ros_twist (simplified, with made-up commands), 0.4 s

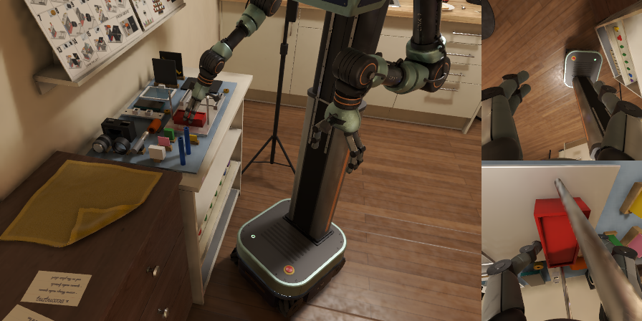R 264 -404 58, 35 -19 -92, 74 66 14, 60, tips 0 -39 145, 12 38 147, -12 38 147. L 252 252 254, 0 0 -100, 0 -100 0, 100, tips 0 60 146, 12 -58 147, -12 -58 147. Base. Camera 886 612 789, -51 -58 -63, -76 65 2

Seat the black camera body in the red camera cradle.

right_twist: {linear: {x: 0.069, y: 0.006, z: 0.119}, angular: {x: -0.02, y: 0.02, z: -0.02}}
right_gripper: {position: 0.057}
right_thumb: {thumb_x: 0.000, thumb_y: 0.008, thumb_z: 0.000}
right_index: {index_x: 0.000, index_y: -0.008, index_z: 0.000}
right_middle: {middle_x: 0.000, middle_y: -0.005, middle_z: 0.000}
left_twist: {linear: {x: -0.001, y: 0.000, z: 0.000}, angular: {x: 0.00, y: 0.00, z: 0.00}}
left_gripper: {position: 0.100}
left_thumb: {thumb_x: 0.000, thumb_y: 0.000, thumb_z: 0.000}
left_index: {index_x: 0.000, index_y: 0.000, index_z: 0.000}
left_middle: {middle_x: 0.000, middle_y: 0.000, middle_z: 0.000}
cmd_vel: {linear: {x: 0.000, y: 0.000}, angular: {z: 0.000}}
